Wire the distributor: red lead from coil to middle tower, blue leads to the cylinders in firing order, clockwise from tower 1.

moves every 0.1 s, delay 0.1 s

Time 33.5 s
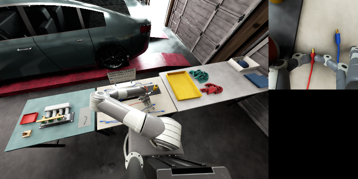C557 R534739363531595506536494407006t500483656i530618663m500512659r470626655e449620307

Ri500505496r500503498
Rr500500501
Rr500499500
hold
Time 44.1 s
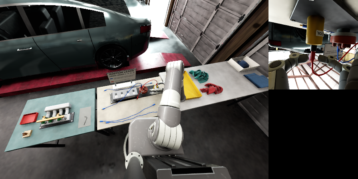C557 R565710400432523569429503429026t500474657i530624657m500523660r470625656e567605357

R516483475498500500500
R508487471496502500500
R493494469492504500500
R479500469489505500500e477487505
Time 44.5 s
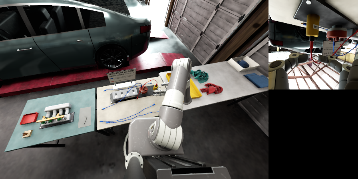C557 R570703388434527570427500432026t500474658i530624657m500523660r470625656e570597354

R470504470488507500500e465490509
R466506470487508501500
R463507469486507502500
R461508470485506503500
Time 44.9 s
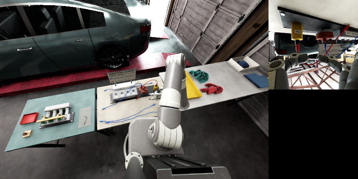C557 R557705374442540571420487441026t500474658i530625657m500523660r470625656e554593357

R457509474485504504500
R456510480485502505500
R460511488486502505500
R464511495488503504500
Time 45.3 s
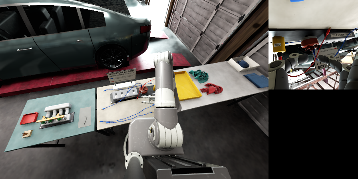C557 R538710364443552564418470451026t500474658i530625657m500523660r470625656e534593359

R467509500489504502500e445502494
R470508502490505501500
R473508503491505500500
R475509503492506499500
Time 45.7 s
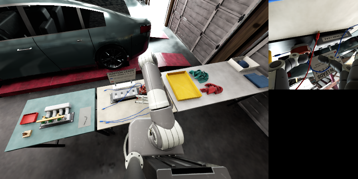C557 R525714364445560558416460462026t500474658i530625657m500523660r470625656e512593356

R476509503493506499500
R477510503493506499500
R480511503494506498500
R483514502495507497500e470499485
